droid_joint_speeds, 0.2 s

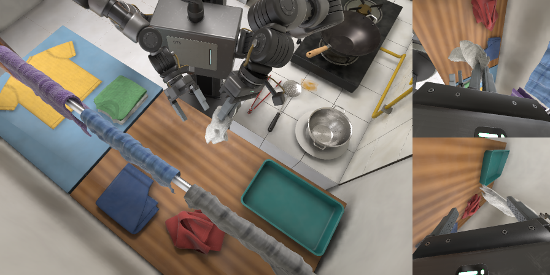R joints 152 8 -118 129 -23 -22 -135, 447 86 973, 58 65 -48, -14 66 74, 110. L joints 159 26 -120 78 -68 52 23, 529 199 1156, 42 -36 -83, 63 -54 55, 7. Torso joints 447. Base. Camera 841 224 1751, -37 -9 -93, -22 98 -1

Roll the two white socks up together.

[-0.01, -0.02, 0.02, 0.00, 0.01, -0.05, -0.35, 0.00, 0.03, 0.00, -0.02, -0.08, -0.01, 0.06, -0.07, 0.95, 0.000, 0.000, 0.000, 0.00]
